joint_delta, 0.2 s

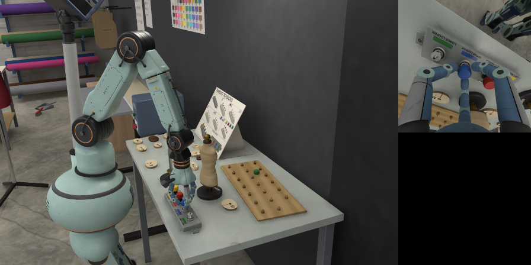R joints 42 27 132 8 19 -137, 264 -243 59, 0 0 -100, 4 100 0, 31, tips 0 -24 146, 21 12 147, -20 12 147. Torso joints 321. Base. Camera -75 -1384 782, 32 88 -35, 93 -35 -5

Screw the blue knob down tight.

R500500500500500350499t500501501i500500500m500501500 B500500500
